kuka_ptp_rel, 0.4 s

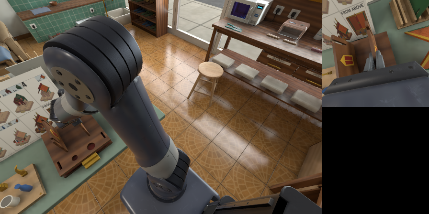R joints -22 24 106 -38 21 55, 521 131 144, 57 -1 -82, -2 -100 0, 8. Torso joints 466. Base. Camera -6 101 684, 43 -43 -79, -70 -71 0

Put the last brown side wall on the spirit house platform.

PTP_REL {A1 -0.07, A2 0.86, A3 0.32, A4 -1.98, A5 -0.92, A6 2.14}
GRIP(20.7)
